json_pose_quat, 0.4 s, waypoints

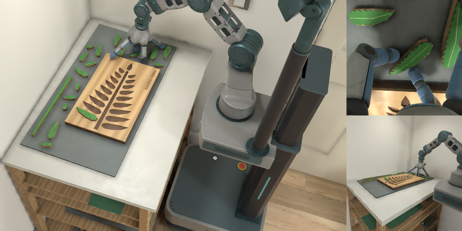R 552 -216 29, 7 7 -99, -67 74 0, 29, tips 0 -24 157, 124 0 138, 0 24 157, -124 0 138. Base. Camera 91 1109 1491, 11 -58 -81, -95 -29 8
{"arm": {"position": [0.552, -0.216, 0.029], "rotation": [0.048, -0.359, 0.932, 0.021], "gripper": 0.029, "thumb": [0.000, -0.024, 0.157], "index": [0.124, 0.000, 0.138], "middle": [0.000, 0.024, 0.157], "ring": [-0.124, 0.000, 0.138]}, "base": [0.000, 0.000, 0.000]}

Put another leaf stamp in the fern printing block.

{"arm": {"position": [0.552, -0.216, 0.028], "rotation": [0.049, -0.359, 0.932, 0.020], "gripper": 0.020, "thumb": [0.000, -0.019, 0.157], "middle": [0.000, 0.019, 0.157]}}
